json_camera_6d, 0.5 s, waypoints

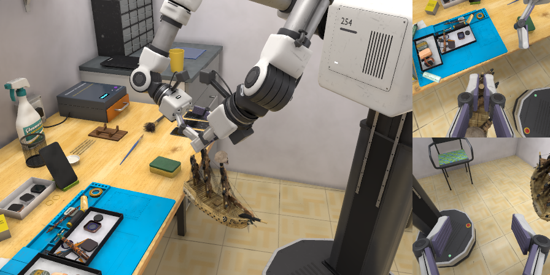R 2 -19 931, 75 62 -21, -55 43 -71, 82. L -11 12 764, -54 45 71, 66 -30 69, 6. Camera 718, 1 -87 -48
{"right": {"position": [0.002, -0.019, 0.931], "rotation": [0.352, -0.651, -0.672, -0.555, 0.433, -0.710], "gripper": 0.082}, "left": {"position": [-0.011, 0.012, 0.764], "rotation": [-0.525, -0.840, 0.134, 0.660, -0.303, 0.687], "gripper": 0.006}}

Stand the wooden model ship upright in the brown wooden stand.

{"right": {"position": [0.026, 0.034, 0.846], "rotation": [0.354, -0.653, -0.669, -0.558, 0.427, -0.712], "gripper": 0.082}, "left": {"position": [0.064, -0.015, 0.735], "rotation": [-0.689, -0.725, -0.006, 0.507, -0.488, 0.711], "gripper": 0.000}}
